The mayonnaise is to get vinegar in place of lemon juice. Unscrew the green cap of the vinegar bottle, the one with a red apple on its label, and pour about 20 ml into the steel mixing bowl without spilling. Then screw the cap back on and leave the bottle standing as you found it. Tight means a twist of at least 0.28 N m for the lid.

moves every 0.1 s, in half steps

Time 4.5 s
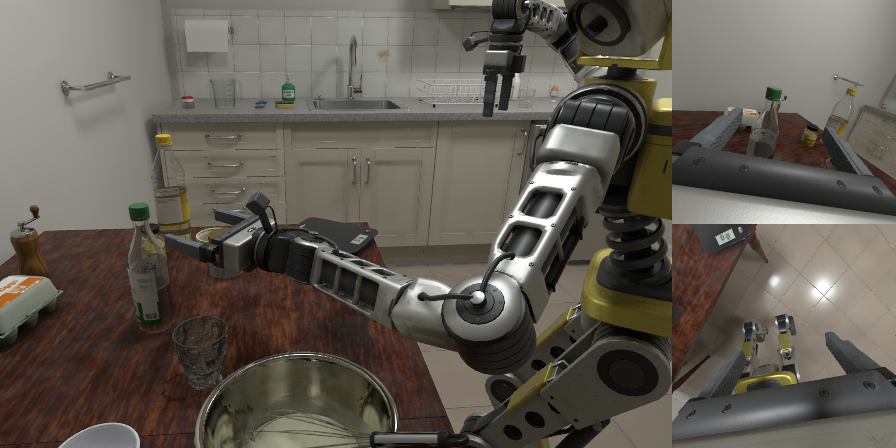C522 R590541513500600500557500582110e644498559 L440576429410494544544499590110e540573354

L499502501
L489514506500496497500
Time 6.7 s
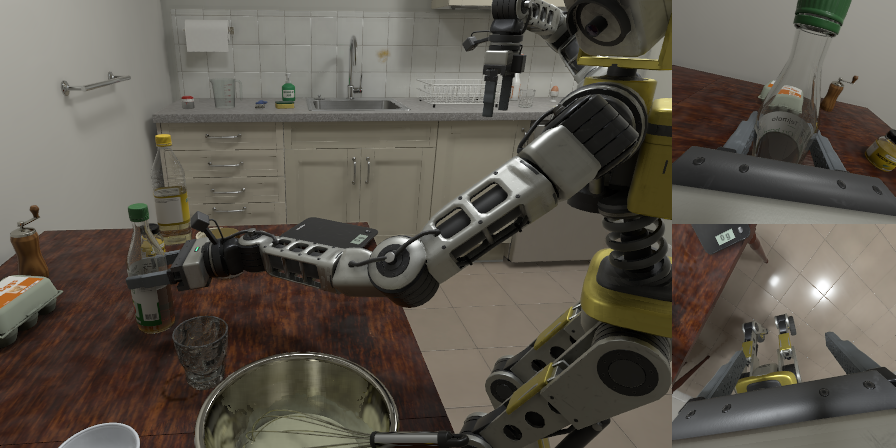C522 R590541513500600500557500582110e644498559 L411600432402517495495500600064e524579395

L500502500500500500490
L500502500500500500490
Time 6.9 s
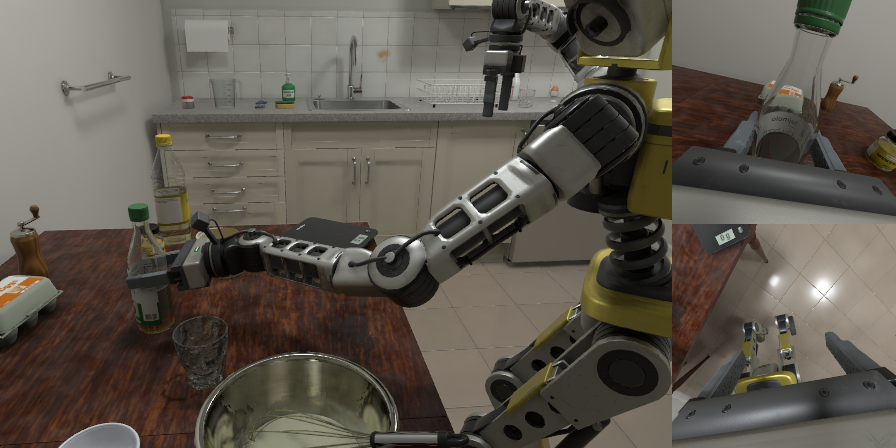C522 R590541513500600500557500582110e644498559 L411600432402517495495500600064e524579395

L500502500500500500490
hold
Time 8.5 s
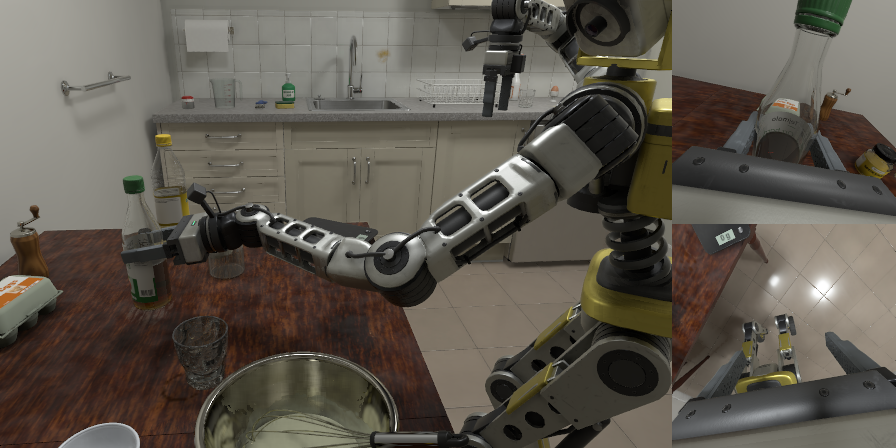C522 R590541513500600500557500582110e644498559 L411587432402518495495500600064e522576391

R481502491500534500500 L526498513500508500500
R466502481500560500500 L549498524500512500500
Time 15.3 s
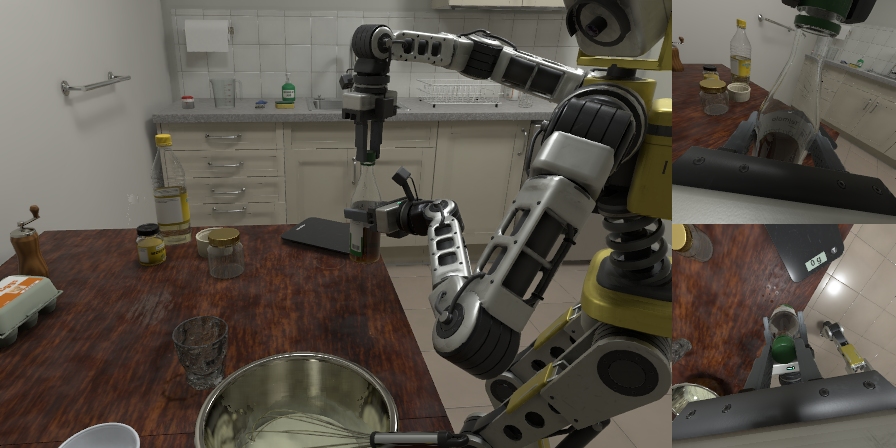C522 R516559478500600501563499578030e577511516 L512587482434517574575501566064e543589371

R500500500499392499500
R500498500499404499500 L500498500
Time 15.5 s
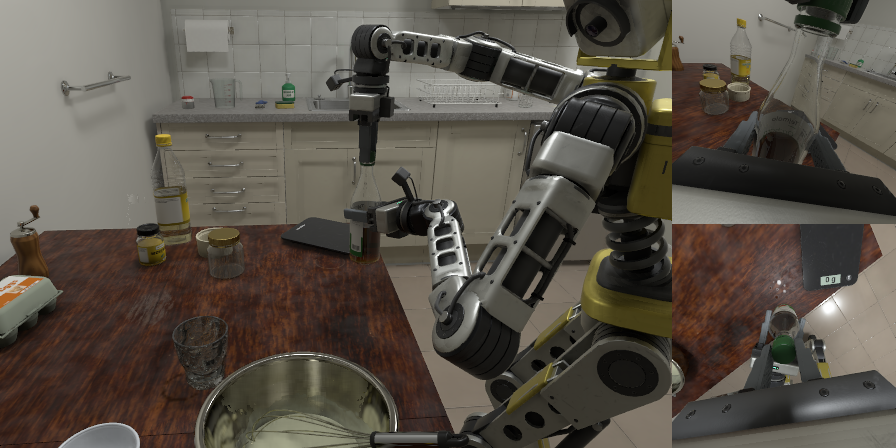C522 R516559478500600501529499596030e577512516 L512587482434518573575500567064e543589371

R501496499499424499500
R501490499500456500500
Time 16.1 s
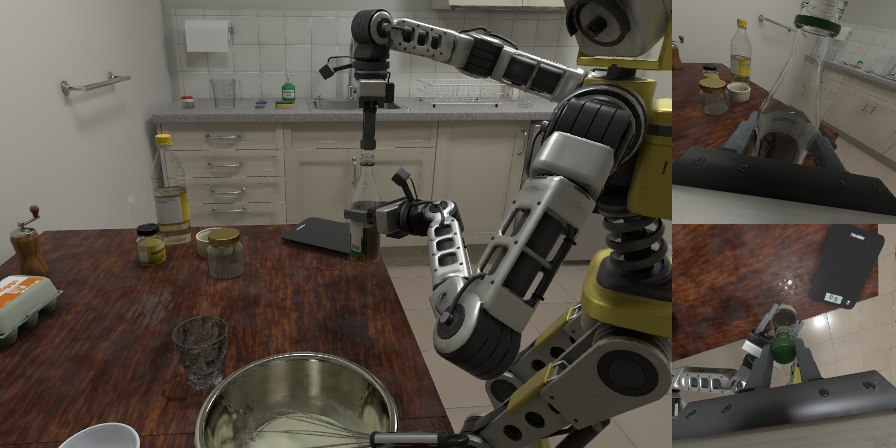C522 R516552478500600500502500600030e577510515 L512587482434517574575500567064e543589371

R500476500
R500488500
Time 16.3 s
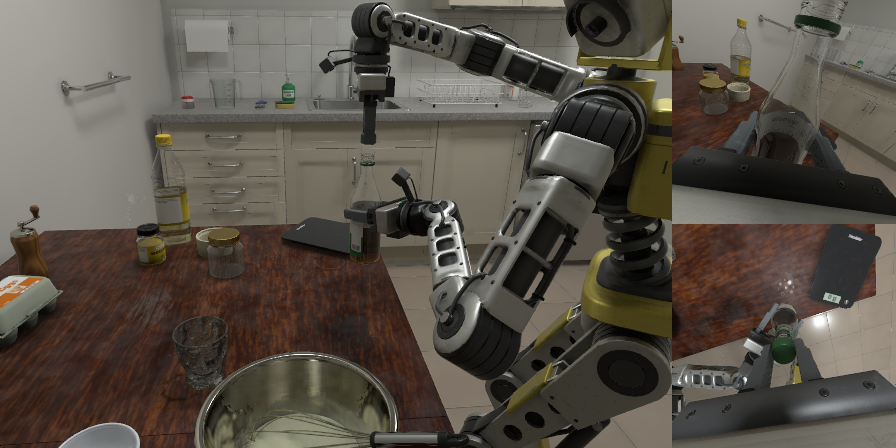C522 R516550478500600500502500600030e577509514 L512587482434517574575500567064e543589371

hold
hold
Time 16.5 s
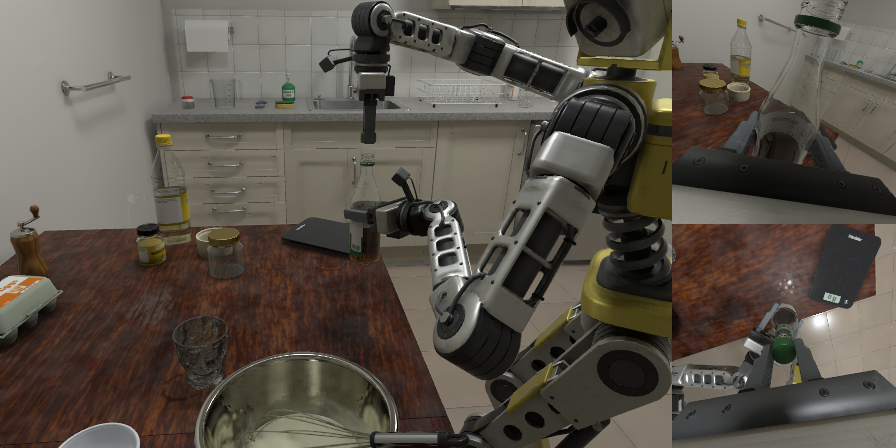C522 R516550478500600500502500600030e577509514 L512587482435517574575500567064e543589371

L504496501503500497500
L507496504508498491500
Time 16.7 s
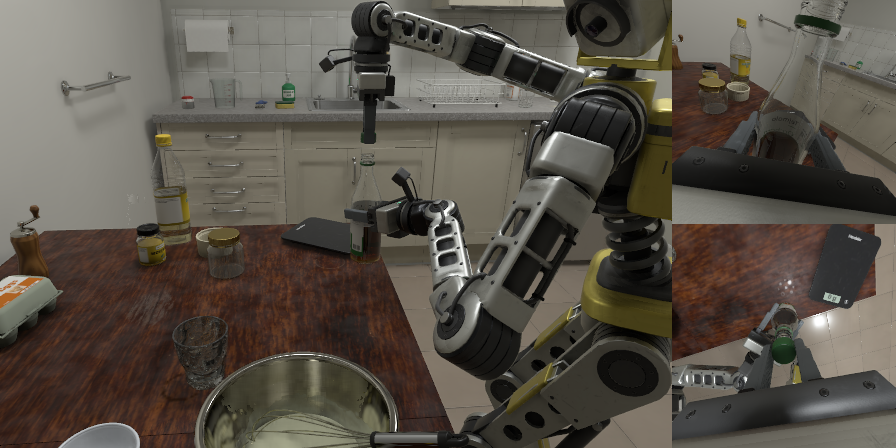C522 R516550478500600500502500600030e577509514 L513587483435517574575497567064e544589371

L504494501515494484500
L498492493519488480500
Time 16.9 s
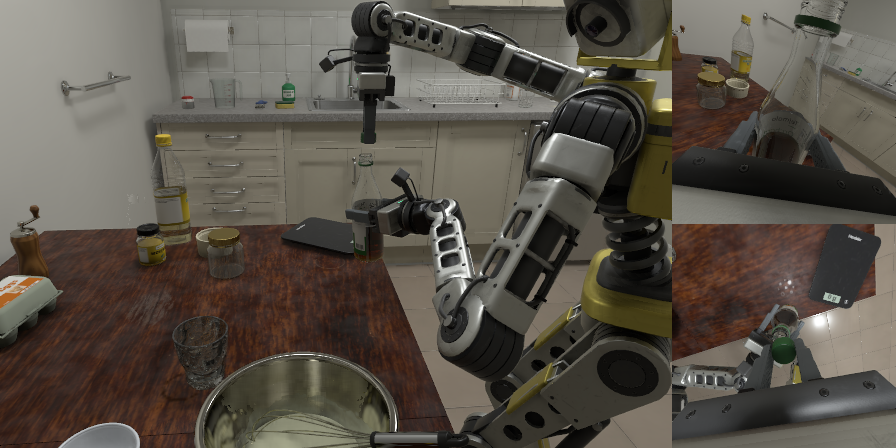C522 R516550478500600500502500600030e577509514 L513587482434517573572488568064e545590371

L491490478521482478500
L479488464522478480500
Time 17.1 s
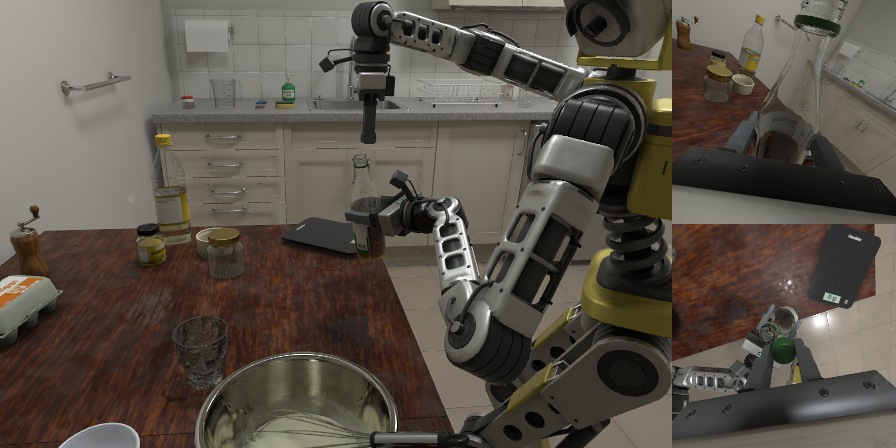C522 R516550478500600500502500600030e577509514 L512586480430517569566477572064e548592371

L470486450524474481500
L466486440524472484500
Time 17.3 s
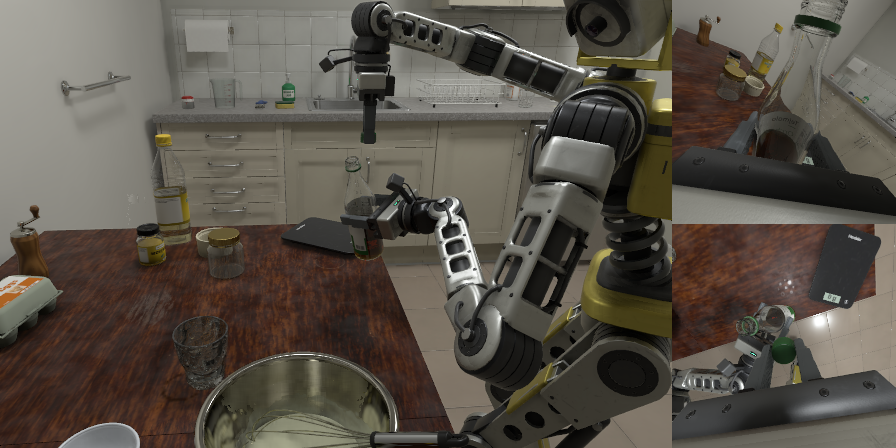C522 R516550478500600500502500600030e577509514 L508584474425516564556466575064e550592369

L461484433522472485500
L460486429521470487500
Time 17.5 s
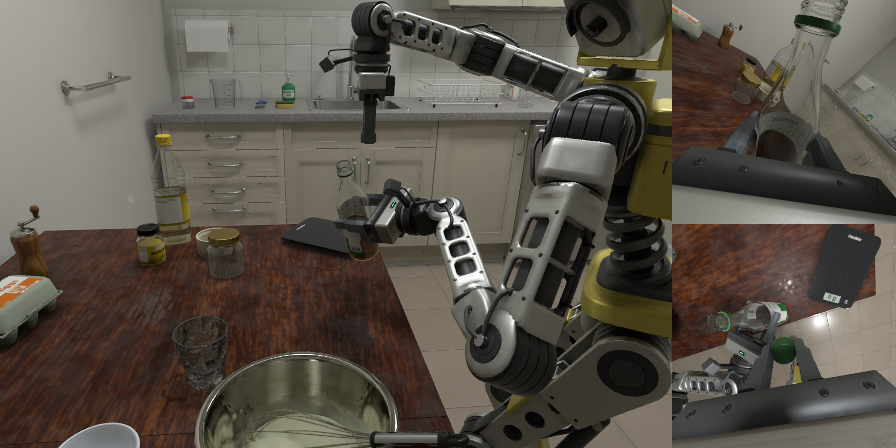C522 R516550478500600500502500600030e577509514 L504583467419516557546457578064e553592366

L460486429521470490500
L463488429522468491500
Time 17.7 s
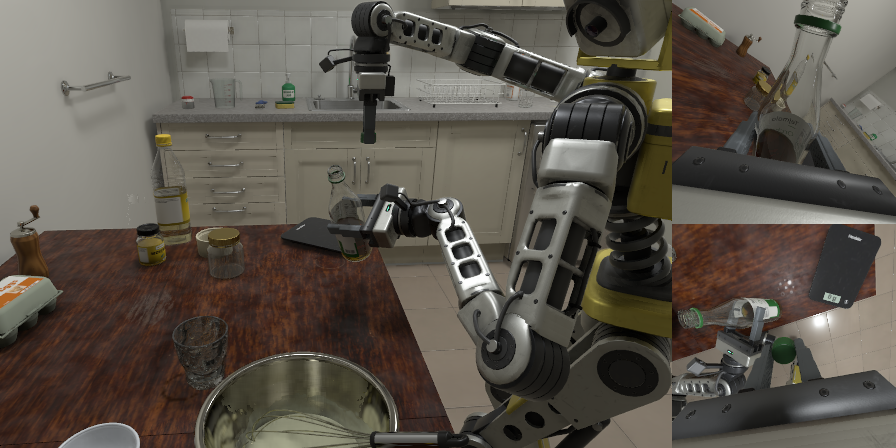C522 R516550478500600500502500600030e577509514 L499582459414515549536450579064e556591363

L464488427522468491500
L465490426524468492500
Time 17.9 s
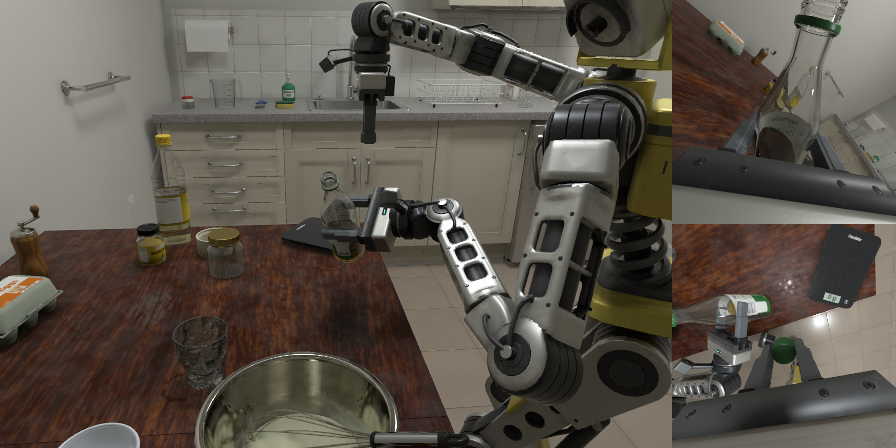C522 R516550478500600500502500600030e577509514 L496581451409514539525442578064e559591361

L467494425522468494500
L468496423523470497500e536504488
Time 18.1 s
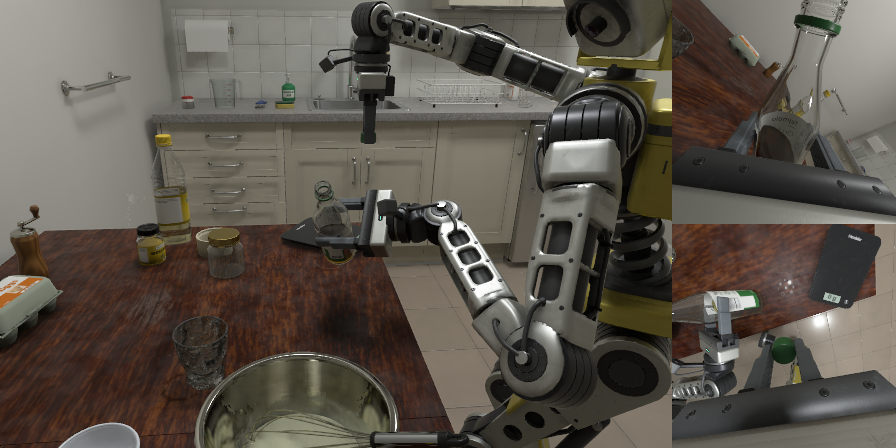C522 R516550478500600500502500600030e577509514 L492580443405513530514435575064e562591360

L468496420524470498500
L469500416524470498500
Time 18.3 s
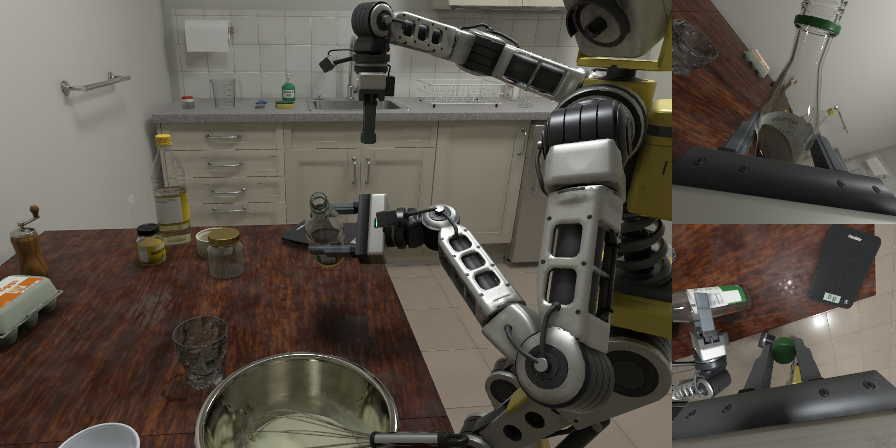C522 R516550478500600500502500600030e577509514 L489580434403512520506429570064e566592358

L471504412524470498500
L471508409524470501500
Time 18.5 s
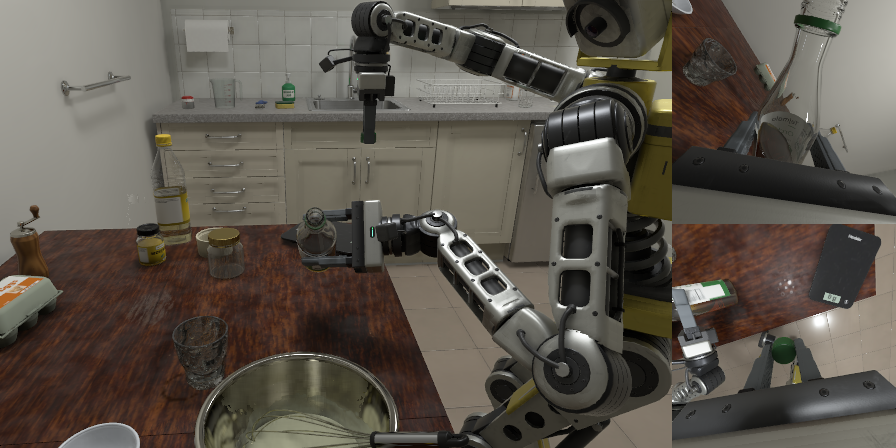C522 R516550478500600500502500600030e577509514 L485581424401511510498423564064e570591356

L471510409526470502500
L472512413527472504500
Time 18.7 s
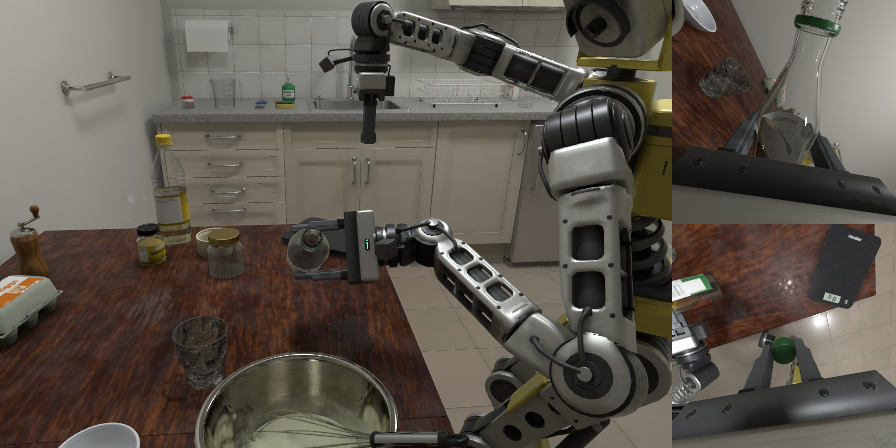C522 R516550478500600500502500600030e577509514 L482582415400510501492417555064e574591355

L475516419528474505500
L478518427530476506500
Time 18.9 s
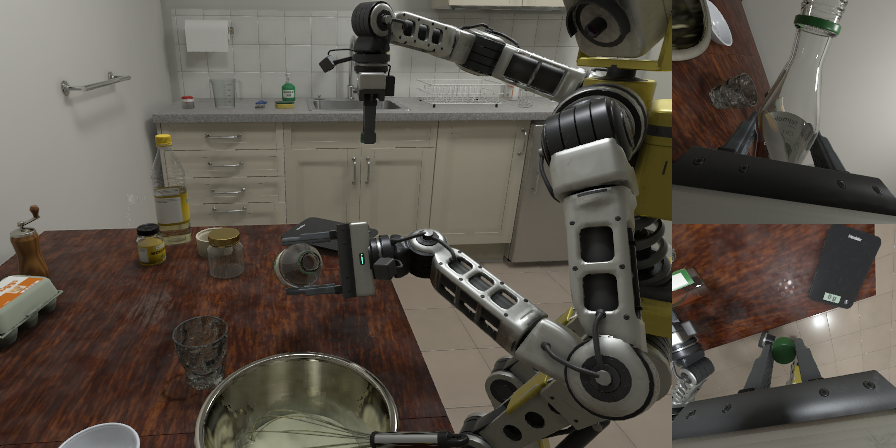C522 R516550478500600500502500600030e577509514 L479584406401508492489412546064e578592355

L483522442531480508500
L489522459530484509500
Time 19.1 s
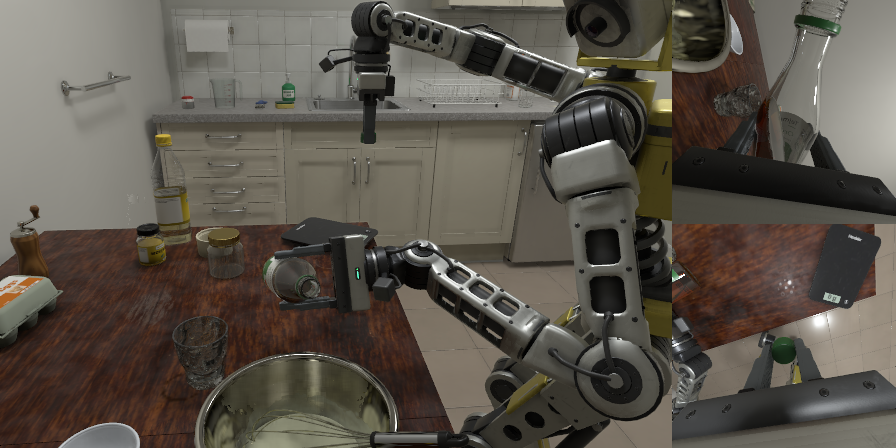C522 R516550478500600500502500600030e577509514 L477587400401506486489407534064e582593357

L494520478527492509500
L497518494523496508500
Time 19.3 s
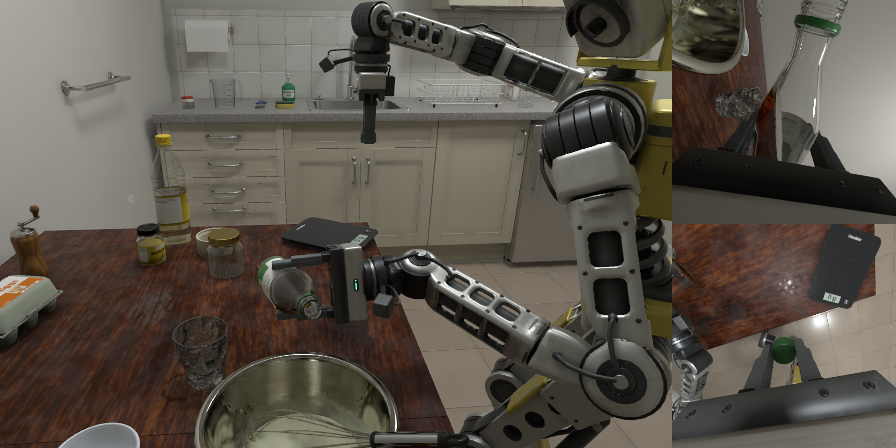C522 R516550478500600500502500600030e577509514 L477589398401504484492404525064e585595360

L500514500519498507500
L500508503517500505500
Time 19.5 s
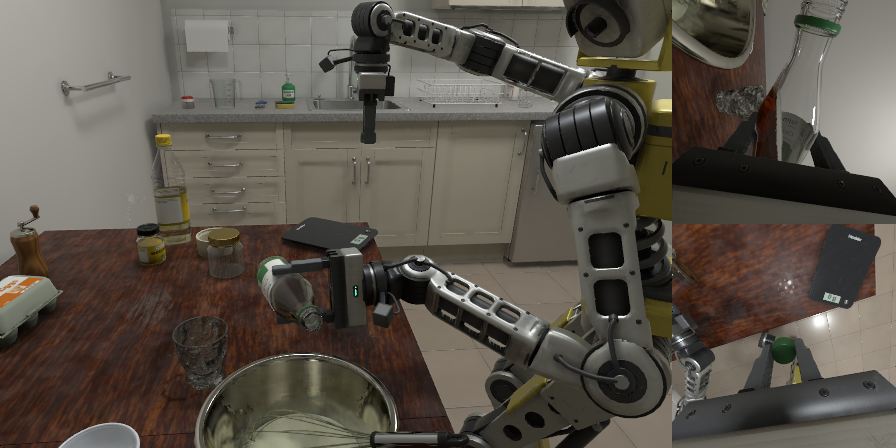C522 R516550478500600500502500600030e577509514 L477591399401503484494402519064e587596362

L499504501513500504500
hold
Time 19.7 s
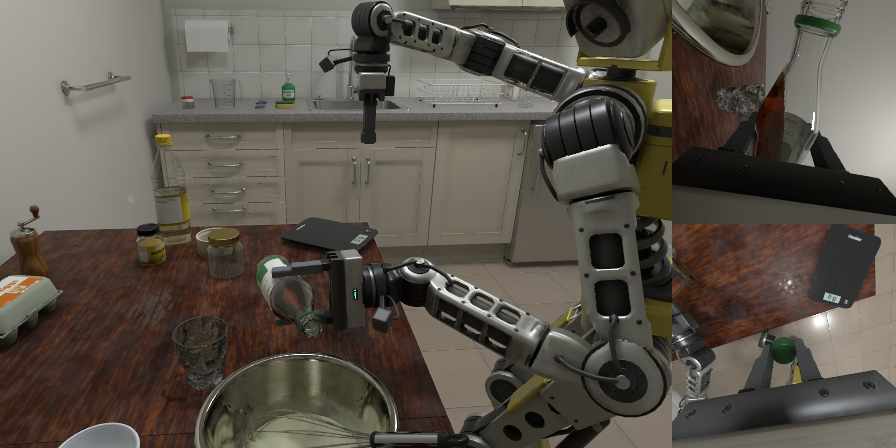C522 R516550478500600500502500600030e577509514 L477592399401503484495401515064e587597363

hold
L501498501501502501500
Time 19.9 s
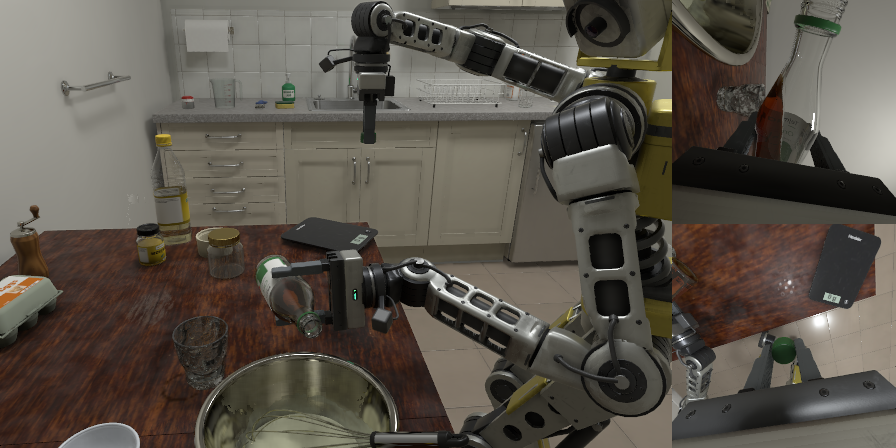C522 R516550478500600500502500600030e577509514 L477592399401503484495401515064e587597363

hold
hold
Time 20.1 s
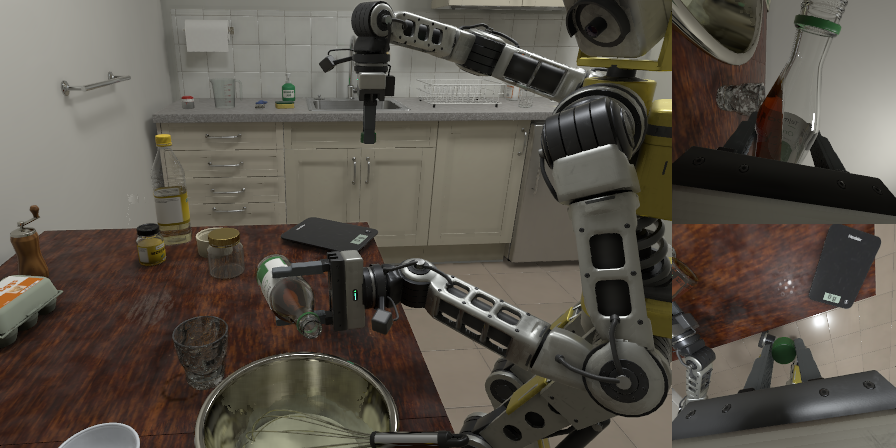C522 R516550478500600500502500600030e577509514 L477592399401503485495401515064e588597363

hold
hold
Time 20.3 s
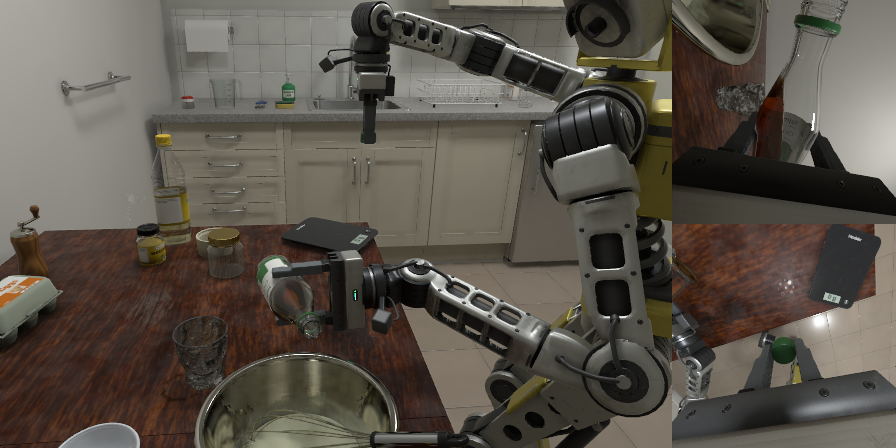C522 R516550478500600500502500600030e577509514 L477592399401503485495401515064e588597363

hold
hold
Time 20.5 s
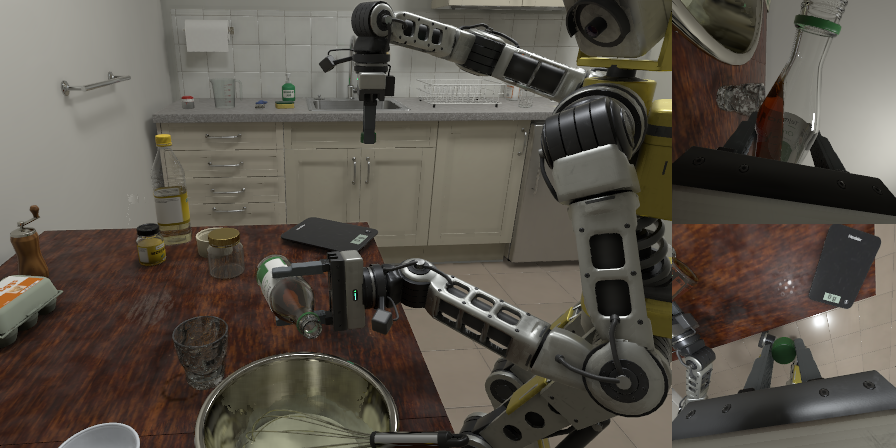C522 R516550478500600500502500600030e577509514 L477592399401503485495401515064e588597363

hold
hold
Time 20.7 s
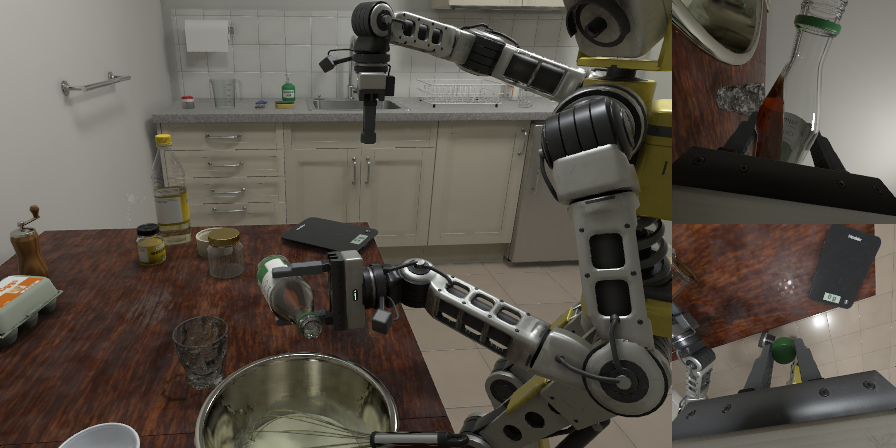C522 R516550478500600500502500600030e577509514 L477592399401503485495401515064e588597363

hold
L500498500504500501500
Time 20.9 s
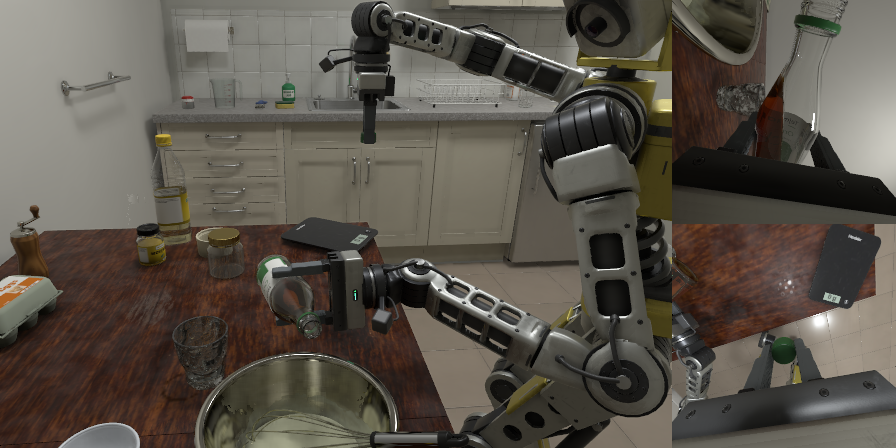C522 R516550478500600500502500600030e577509514 L477592399401503485495401515064e588597363

L500498500506500503500
L500498500509500503500
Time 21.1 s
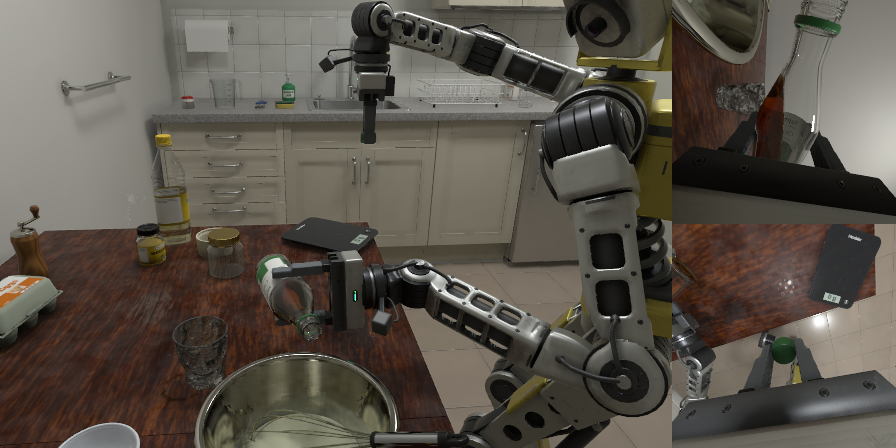C522 R516550478500600500502500600030e577509514 L477592399401502485496401512064e588597363

L500498500510500504500e501500501
L501496501511500505500
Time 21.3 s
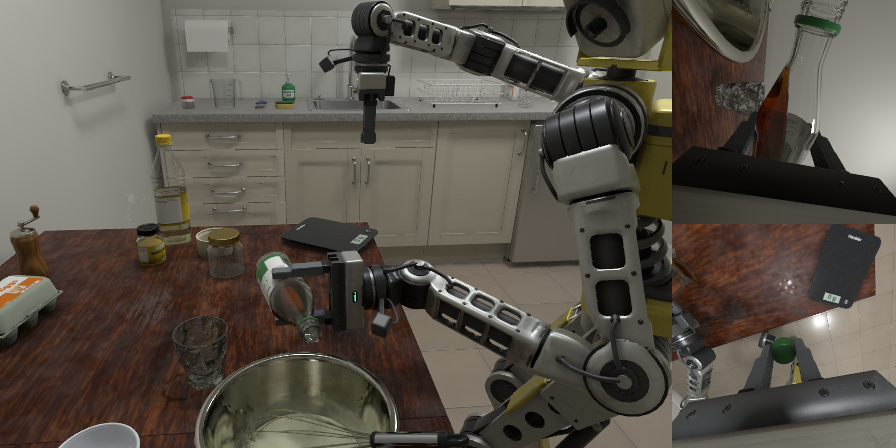C522 R516550478500600500502500600030e577509514 L477592399401501485497400508064e588597364

L501494501510500504500
L501490499509500503500
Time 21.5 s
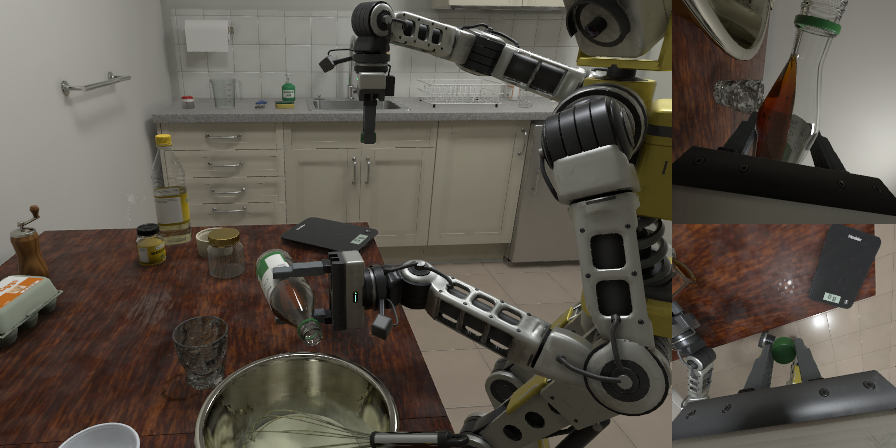C522 R516550478500600500502500600030e577509514 L477591399401501485498400505064e589597364

L500490500509500503500
L500494500
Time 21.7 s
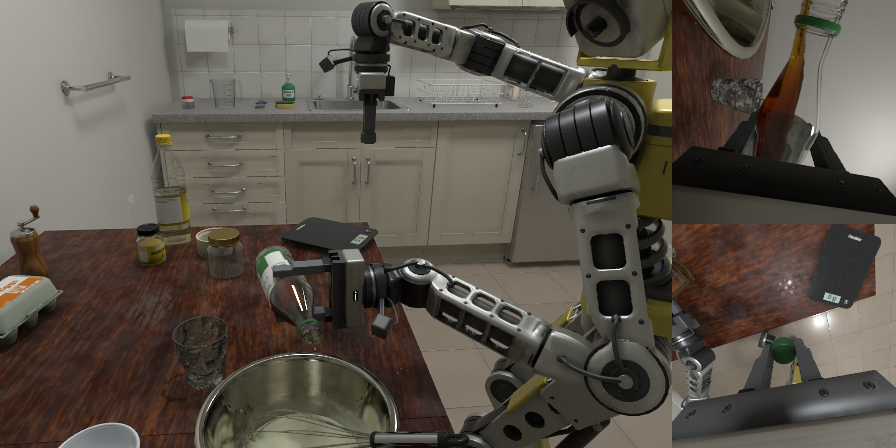C522 R516550478500600500502500600030e577509514 L477590399401501485499400502064e589597364

L500494500504500501500
hold
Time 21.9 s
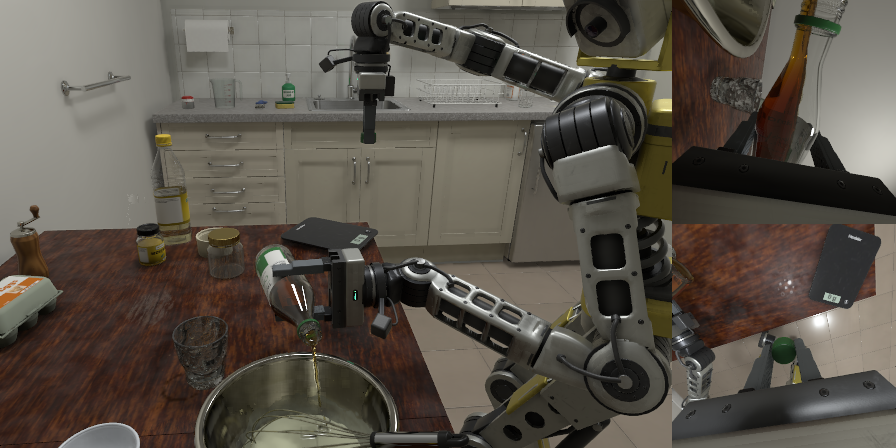C522 R516550478500600500502500600030e577509514 L477590399401501485499400501064e589597364

hold
hold
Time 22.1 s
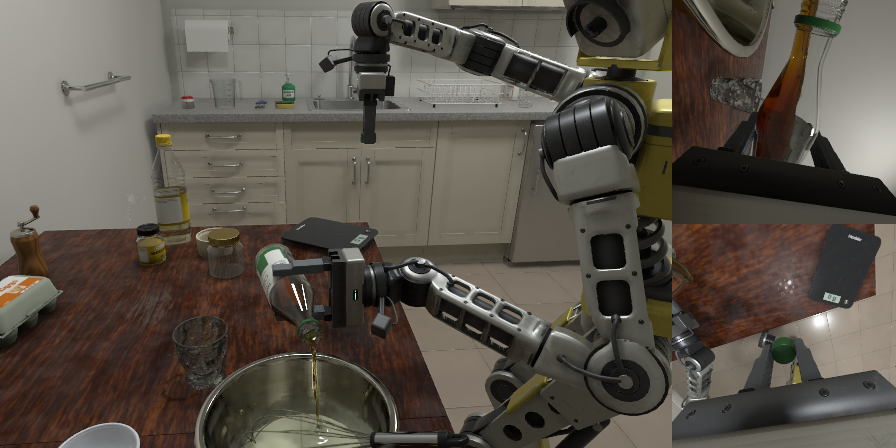C522 R516550478500600500502500600030e577509514 L477590399401501485499400501064e589597364

hold
hold
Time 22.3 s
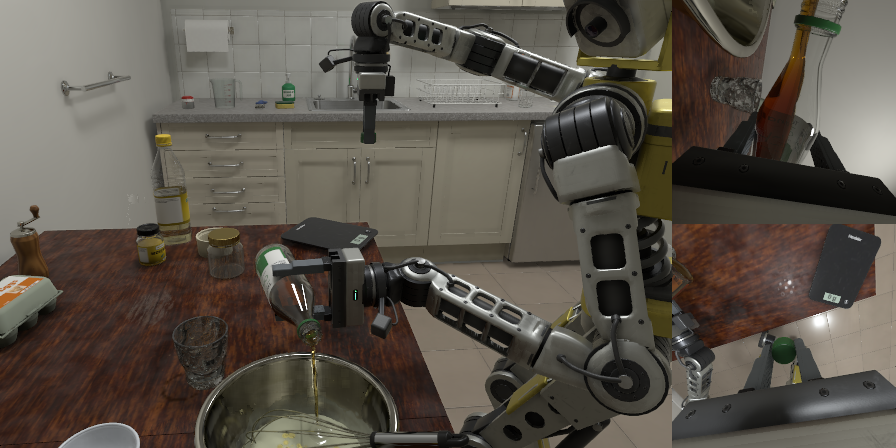C522 R516550478500600500502500600030e577509514 L477590399401501485499400501064e589597364

hold
hold
